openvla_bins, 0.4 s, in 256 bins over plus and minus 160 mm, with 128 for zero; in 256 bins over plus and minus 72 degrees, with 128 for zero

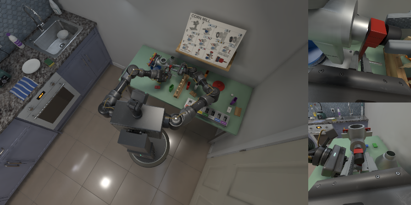R 186 -343 1554, -80 -32 51, 45 -88 15, 35. L 157 -319 1640, 42 -46 78, 88 43 -22, 9. Base. Camera 1489, -5 -38 -92

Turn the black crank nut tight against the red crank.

127 130 127 128 128 128 80 128 128 128 128 128 128 14 128 128 128
